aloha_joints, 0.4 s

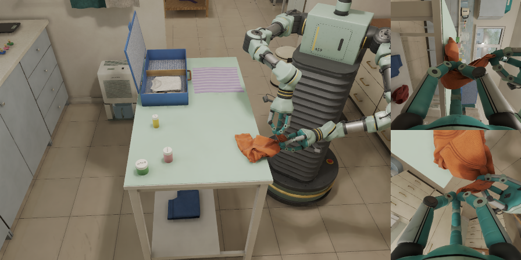R joints 94 13 -96 73 -125 86 87, 654 -29 980, 33 8 -94, -62 77 -15, 0, tips 0 -7 147, 6 7 147, -6 5 147. L joints 61 31 -104 93 -48 -44 -10, 613 1 881, 77 -64 -7, 37 34 87, 0, tips 0 6 148, 5 -2 148, -5 -3 149. Torso joints 376. Base. Camera 1667 211 1855, -63 -40 -66, -53 85 -1
[1.064, 0.533, -1.813, 1.616, -0.833, -0.765, -0.183, 0.00, 0.000, 0.006, 0.148, 0.005, -0.002, 0.148, -0.005, -0.003, 0.149, 1.642, 0.233, -1.677, 1.280, -2.179, 1.502, 1.518, 0.00, 0.000, -0.007, 0.147, 0.006, 0.007, 0.147, -0.006, 0.005, 0.147, 0.376, 0.000, 0.000, 0.000]

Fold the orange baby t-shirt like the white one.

[1.056, 0.559, -1.820, 1.647, -0.839, -0.770, -0.188, 0.39, 0.000, -0.028, 0.122, -0.034, 0.019, 0.108, 0.035, 0.020, 0.106, 1.647, 0.238, -1.678, 1.269, -2.174, 1.505, 1.501, 0.32, 0.000, 0.024, 0.123, -0.031, -0.018, 0.110, 0.029, -0.017, 0.110, 0.376, 0.000, 0.000, 0.000]
